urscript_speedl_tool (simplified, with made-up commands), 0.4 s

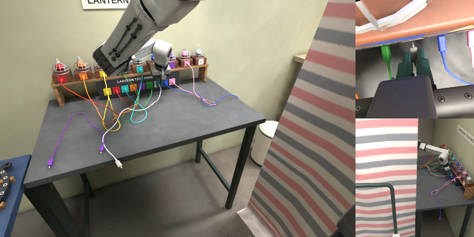R -101 429 977, -15 92 36, 92 0 39, 11. Base. Camera 1309, 1 56 83, 100 -1 0

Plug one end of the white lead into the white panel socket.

speedl(in_tool([0.026, -0.001, 0.012, 0.00, 0.00, 0.00]), a=5)
rq_move(255)
set_base([0.000, 0.000, 0.000])
